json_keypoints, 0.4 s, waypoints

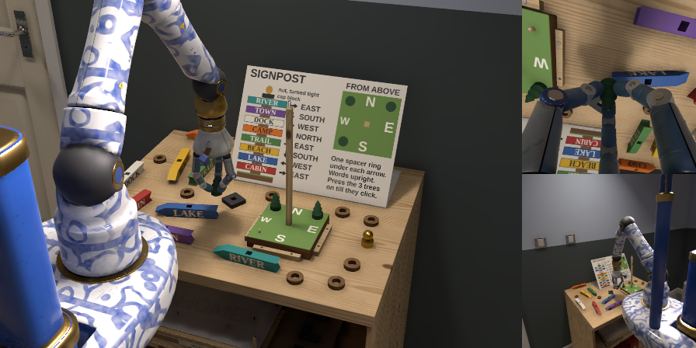R 464 -28 868, 0 0 -100, 30 96 0, 14, tips 0 -16 146, 13 7 146, -13 7 146. Base. Camera -708 -616 1666, 80 32 -51, 37 -93 -2
{"arm": {"points": [463.8, -27.9, 988.4, 458.6, -44.3, 868.4, 468.7, -11.7, 868.3], "thumb": [0.0, -15.7, 145.9], "index": [12.9, 6.9, 146.2], "middle": [-13.1, 7.1, 146.4]}, "base": [0.0, 0.0, 0.000]}

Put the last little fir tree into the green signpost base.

{"arm": {"points": [430.9, -135.3, 986.1, 427.1, -146.7, 866.3, 432.5, -126.3, 866.0], "thumb": [0.0, -4.3, 140.5], "index": [-1.5, -1.1, 138.0], "middle": [2.1, -2.1, 137.4]}, "base": [-0.1, 0.0, 0.000]}
